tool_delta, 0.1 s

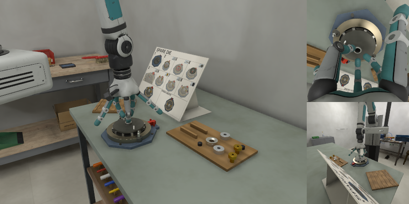R -103 355 755, 3 100 5, -23 -4 97, 31, tips 0 -24 147, 107 -35 134, 14 19 146, -14 19 147, -113 -36 129. Base. Camera 433, -1 37 93, 100 3 0

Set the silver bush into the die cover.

R499500499500500500502t500498500i504499496m501502500r499502500l500500500 B500500500
